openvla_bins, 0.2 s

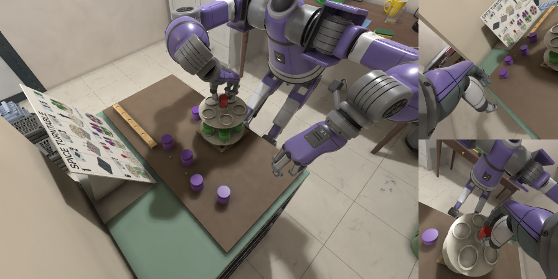R 46 -137 695, 3 62 79, 81 -47 34, 28, tips 15 25 124, 24 67 125, 7 68 125, -10 40 64. L 197 63 515, 2 62 79, 94 -29 20, 50, tips 15 -14 125, 24 -79 126, 7 -80 126, -10 -41 66. Base. Camera 652, -3 -62 -79

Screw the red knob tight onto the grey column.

128 128 128 130 162 171 32 128 129 128 128 127 128 128 127 127 128 128 127 128 128 128 128 128 128 134 128 128 128 128 128 128 128 128 128 128 128 128 128 128 128
